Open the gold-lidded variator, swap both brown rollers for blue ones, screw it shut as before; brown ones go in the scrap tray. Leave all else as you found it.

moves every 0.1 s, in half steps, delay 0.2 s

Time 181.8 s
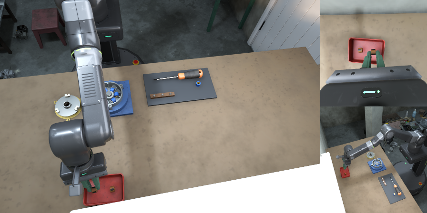C562 R463677273509594467403500474014e454587378

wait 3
R500512502
R500524502
R500528502
R498524502
R498520502
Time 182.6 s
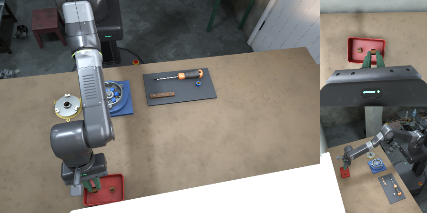C562 R463680273509594467403500474014e455588378

R498516502500500500510
R500508502500500500508
hold
hold
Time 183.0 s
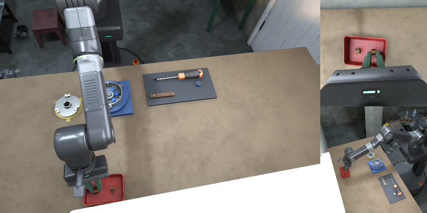C562 R463684273509594467403500474014e455590377

hold
hold
hold
hold
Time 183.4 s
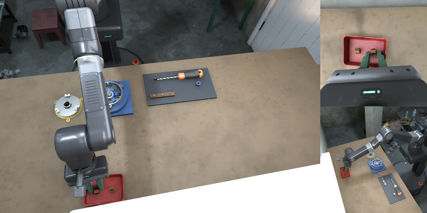C562 R463685273509594467403500474022e455591377

R498480502
R501464506500500500512
R517456523508502500500
R539462547518504500500
R565470572524506499500
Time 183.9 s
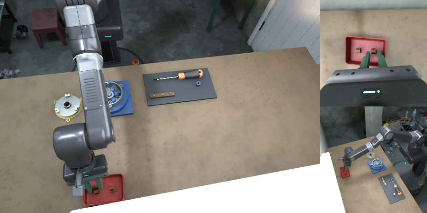C562 R463681273509594467403500474022e455589378

R581476593530508498500
R593482607535508499500
R596488612537508500500
R598492614537510500500
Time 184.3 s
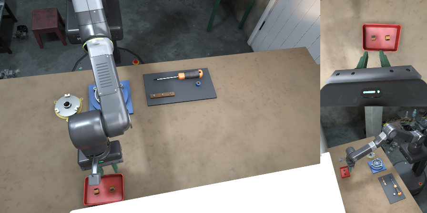C562 R478674290509599486402506479034e463581385

R598494614537510500500
R598496614535508501500
R598498614535508503500
R598498614537510502500
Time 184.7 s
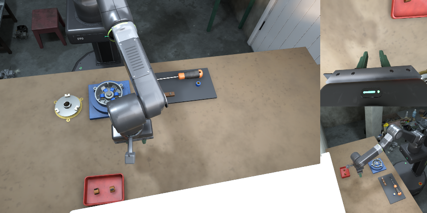C562 R499673314508599511401509488034e473578391

R598500614537510502500
R596500612537508502500
R598502612538508504500
R598506612538508504500
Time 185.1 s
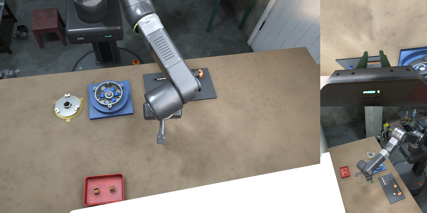C562 R517673335507594533400509496034e482579395

R595508610536508505500
R583510599531508503500
R571510583527506502500
R554512562523504503500
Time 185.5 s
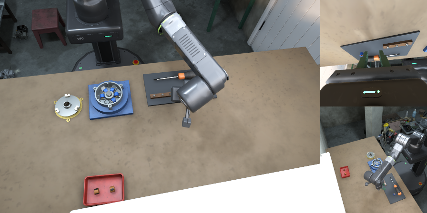C562 R538674359506583556400504504034e493584399

R538512545517504502500
R522512528511502502500
R510508516506502499500
R504506507
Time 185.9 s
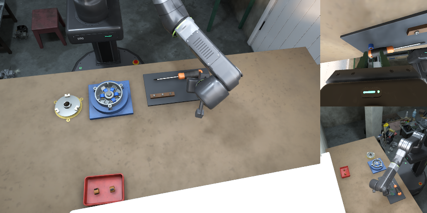C562 R551677373505573569400500508034e500590401

hold
R498498500500500500500
R498498500
hold
